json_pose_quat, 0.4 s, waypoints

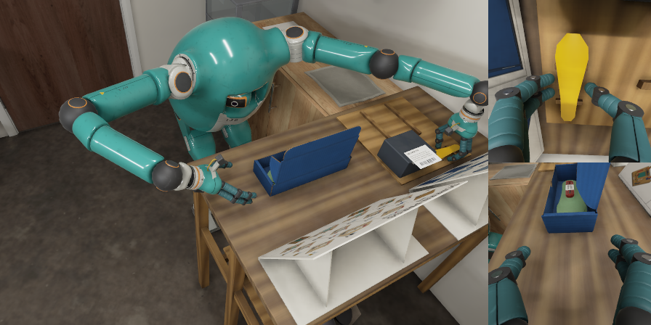R 466 -227 916, 6 85 -53, 100 -7 0, 116, tips 0 -67 146, 12 66 147, -12 66 147. L 672 462 885, 2 0 -100, -100 9 -1, 43, tips 0 31 145, 12 -29 146, -12 -29 147. Base. Camera 992 -602 1716, -54 40 -74, 53 84 7
{"right": {"position": [0.466, -0.227, 0.916], "rotation": [0.332, -0.641, -0.596, -0.353], "gripper": 0.116, "thumb": [0.000, -0.067, 0.146], "index": [0.012, 0.066, 0.147], "middle": [-0.012, 0.066, 0.147]}, "left": {"position": [0.672, 0.462, 0.885], "rotation": [0.006, -0.675, 0.738, -0.004], "gripper": 0.043, "thumb": [0.000, 0.031, 0.145], "index": [0.012, -0.029, 0.146], "middle": [-0.012, -0.029, 0.147]}, "base": [0.000, 0.000, 0.000]}

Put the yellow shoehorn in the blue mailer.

{"right": {"position": [0.466, -0.226, 0.916]}, "left": {"position": [0.674, 0.463, 0.889], "rotation": [0.006, -0.671, 0.741, -0.006], "gripper": 0.029, "thumb": [0.000, 0.023, 0.146], "index": [0.012, -0.023, 0.146], "middle": [-0.012, -0.021, 0.146]}}
